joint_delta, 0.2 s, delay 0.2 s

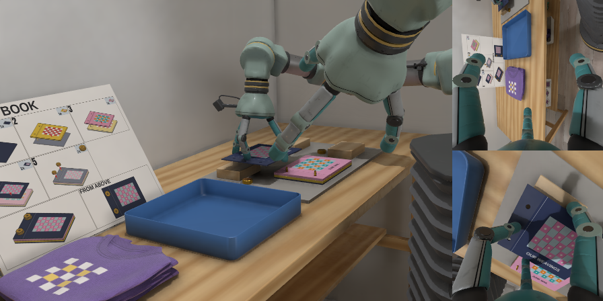R joints 76 54 -62 88 -135 119 -72, 547 -350 72, 9 15 -98, -45 -87 -18, 103, tips 0 -22 145, 71 35 147, -70 35 148. L joints 139 -9 112 116 19 134 34, 405 289 283, 33 -66 -68, -91 -2 -41, 142, tips 0 82 147, 71 -41 147, -71 -41 147. Torso joints 255. Base. Camera 441 946 411, 13 -96 -24, -99 -12 -5

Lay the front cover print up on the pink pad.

R399637589718553492582485t500500500i479497505m521496505 L498500500500502500500500 T501 B500500500
